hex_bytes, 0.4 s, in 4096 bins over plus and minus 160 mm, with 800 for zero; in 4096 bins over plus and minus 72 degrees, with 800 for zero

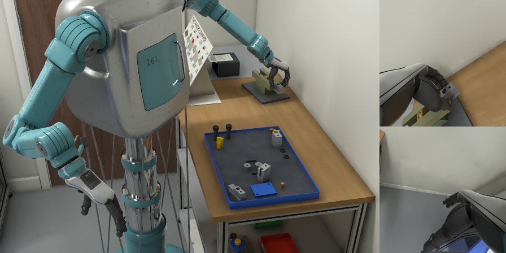R -213 795 884, 0 100 0, 84 0 -55, 96, tips 15 -12 123, 21 106 124, 4 106 125. L 373 951 1905, 1 100 2, -92 2 -39, 34, tips 15 -22 124, 24 -71 125, 6 -72 126. Base. Camera 1888, 0 52 85, 100 1 0

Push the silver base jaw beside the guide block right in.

80080080080080080000080080080080080080080080080099A7A480D7EB80B812A4A800800800800800800800800800800800800
